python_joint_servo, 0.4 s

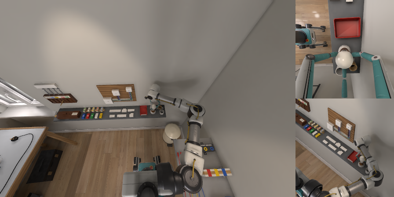R joints 93 29 -96 91 92 -85 93, 638 -95 112, 0 0 -100, 85 -52 0, 53, tips 0 -33 199, 26 17 199, -30 16 199. Torso joints 398. Base. Camera 67 -9 1054, 59 -2 -81, -5 -100 0
arm.servo_j([1.628, 0.498, -1.684, 1.580, 1.601, -1.475, 1.626])
arm.gripper.move(0.053)
arm.move_thumb(0.000, -0.033, 0.199)
arm.move_index(0.026, 0.017, 0.199)
arm.move_middle(-0.030, 0.016, 0.199)
torso.move(0.398)
base.move(0.000, 0.000, 0.000)

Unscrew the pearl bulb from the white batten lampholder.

arm.servo_j([1.625, 0.499, -1.672, 1.576, 1.603, -1.488, 0.644])
arm.gripper.move(0.038)
arm.move_thumb(0.000, -0.007, 0.191)
arm.move_index(-0.004, -0.004, 0.187)
arm.move_middle(0.005, -0.001, 0.187)
torso.move(0.397)
